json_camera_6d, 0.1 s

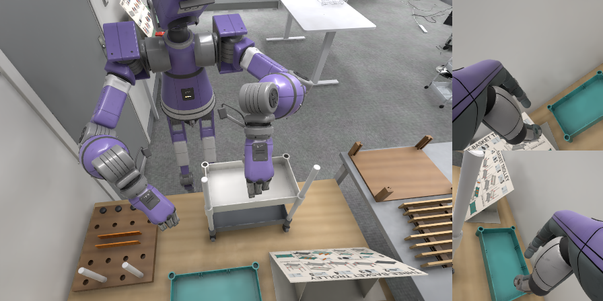R -167 193 630, 0 63 78, 80 47 -38, 17, tips 15 24 124, 16 69 125, 6 43 74, -10 40 66. L 62 91 568, 0 64 77, -5 -77 64, 17, tips 15 -24 125, 15 -69 126, 7 -44 74, -10 -40 66. Base. Camera 989, 0 -63 -77
{"right": {"position": [-0.167, 0.193, 0.630], "rotation": [0.598, -0.619, 0.508, 0.801, 0.466, -0.375], "gripper": 0.017, "thumb": [0.015, 0.024, 0.124], "index": [0.016, 0.069, 0.125], "middle": [0.006, 0.043, 0.074], "ring": [-0.010, 0.040, 0.066]}, "left": {"position": [0.062, 0.091, 0.568], "rotation": [-0.999, 0.039, -0.030, -0.049, -0.768, 0.639], "gripper": 0.017, "thumb": [0.015, -0.024, 0.125], "index": [0.015, -0.069, 0.126], "middle": [0.007, -0.044, 0.074], "ring": [-0.010, -0.040, 0.066]}, "base": [0.000, 0.000, 0.000]}

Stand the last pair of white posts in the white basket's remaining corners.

{"right": {"position": [-0.169, 0.197, 0.630], "rotation": [0.598, -0.623, 0.504, 0.801, 0.466, -0.375], "gripper": 0.017, "thumb": [0.015, 0.025, 0.124], "index": [0.015, 0.069, 0.125], "middle": [0.006, 0.043, 0.073], "ring": [-0.010, 0.040, 0.065]}, "left": {"position": [0.059, 0.094, 0.566], "rotation": [-0.999, 0.041, -0.027, -0.049, -0.770, 0.636], "gripper": 0.017, "thumb": [0.015, -0.024, 0.125], "index": [0.015, -0.069, 0.126], "middle": [0.007, -0.044, 0.074], "ring": [-0.010, -0.040, 0.065]}, "base": [0.022, -0.024, -0.096]}
